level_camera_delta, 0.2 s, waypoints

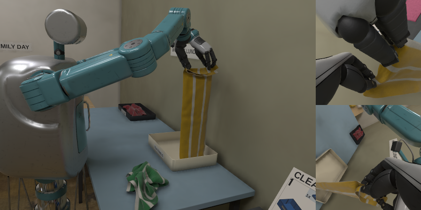R 128 84 1045, 43 90 7, -15 0 99, 0, tips 15 37 124, 22 50 125, 4 51 125. L 231 84 1088, 45 85 27, -52 0 86, 0, tips 16 -36 125, 22 -50 125, 4 -50 125. Base. Camera 551, 1 24 97, 100 -5 0

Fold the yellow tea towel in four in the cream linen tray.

R500500500t504527488i497483492m501491495 L500500500t503471487i497516492m500508496 B500500500
